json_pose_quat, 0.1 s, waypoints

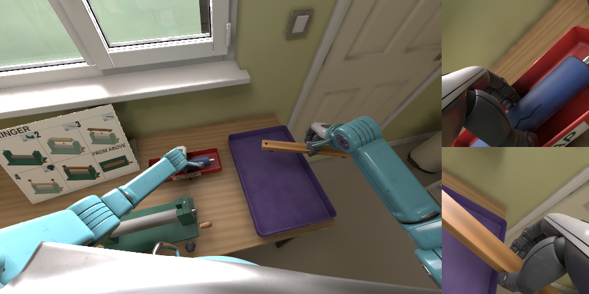R 511 -253 967, 0 0 -100, 100 0 0, 26, tips 15 24 124, 21 65 125, 4 66 125. L 512 211 774, 0 1 -100, -95 -31 0, 50, tips 16 -13 125, 21 -78 126, 3 -78 126. Base. Head 6 54. Camera 102 8 1494, 58 6 -81, 11 -99 0
{"right": {"position": [0.511, -0.253, 0.967], "rotation": [0.001, 0.709, 0.705, -0.001], "gripper": 0.026, "thumb": [0.015, 0.024, 0.124], "index": [0.021, 0.065, 0.125], "middle": [0.004, 0.066, 0.125]}, "left": {"position": [0.512, 0.211, 0.774], "rotation": [0.005, -0.810, 0.587, 0.004], "gripper": 0.050, "thumb": [0.016, -0.013, 0.125], "index": [0.021, -0.078, 0.126], "middle": [0.003, -0.078, 0.126]}, "base": [0.000, 0.000, 0.000], "head": [0.105, 0.944]}

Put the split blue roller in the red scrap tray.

{"right": {"rotation": [0.000, 0.708, 0.707, 0.001], "gripper": 0.013, "thumb": [0.017, 0.046, 0.118], "index": [0.020, 0.051, 0.121], "middle": [0.004, 0.059, 0.122]}, "left": {"position": [0.512, 0.211, 0.854], "rotation": [0.005, -0.809, 0.587, 0.004], "gripper": 0.071, "thumb": [0.015, -0.003, 0.125], "index": [0.021, -0.089, 0.125], "middle": [0.004, -0.090, 0.126]}, "head": [0.095, 0.935]}
